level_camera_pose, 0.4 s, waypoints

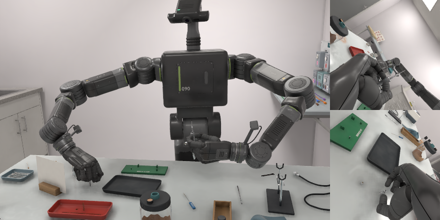R -282 489 957, 6 100 -2, 93 -6 -37, 10, tips 18 29 106, 18 64 107, 6 44 75, -10 40 66, -21 39 60. L 69 325 939, -70 -21 68, 70 -2 72, 0, tips 19 -36 106, 19 -55 108, 7 -45 62, -11 -43 55, -23 -42 51. Base. Camera 502, -1 24 97, 100 4 0
R429622489506600498593494463010t500500500i500500500m500500500r500500500l500500500 L517581485430479568570498572000t500500500i500500500m500500500r500500500l500500500 B500500500

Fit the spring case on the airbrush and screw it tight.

R429622489506600498593494463002t500505500i500495500m500500501 Lt503481489i505520482m500500499l501500499
